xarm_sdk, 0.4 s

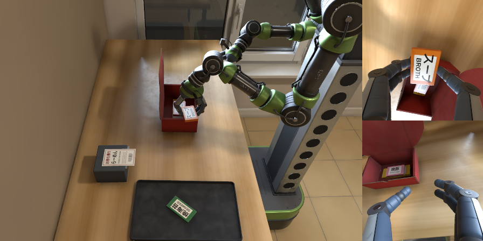R 344 -139 148, 72 2 -70, -6 -99 -9, 47, tips 0 -33 145, 12 32 146, -12 32 147. L 465 121 126, 0 1 -100, 99 17 0, 50, tips 0 37 145, 12 -30 147, -12 -31 147. Base. Camera 568 947 928, -6 -69 -72, -100 5 3
right.set_servo_cartesian([343.7, -139.2, 148.4, -172.8, -45.3, -8.5])
right.set_gripper_position(319)
right.move_thumb(0.0, -32.8, 145.4)
right.move_index(11.5, 31.8, 146.4)
right.move_middle(-11.5, 31.5, 146.7)
left.set_servo_cartesian([464.8, 121.1, 126.3, -180.0, -0.6, 99.8])
left.set_gripper_position(337)
left.move_thumb(0.0, 36.6, 144.8)
left.move_index(11.5, -30.4, 146.6)
left.move_middle(-11.5, -30.5, 146.5)
base.move(0.0, 0.0, 0.0)

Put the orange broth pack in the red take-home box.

right.set_gripper_position(321)
right.move_index(11.5, 32.0, 146.4)
right.move_middle(-11.5, 31.9, 146.7)
left.set_servo_cartesian([492.3, 3.0, 122.4, -180.3, 0.1, 87.3])
left.set_gripper_position(236)
left.move_thumb(0.0, 29.4, 144.1)
left.move_index(11.5, -25.2, 145.7)
left.move_middle(-11.5, -24.6, 145.6)
base.move(-0.1, -0.1, 0.0)
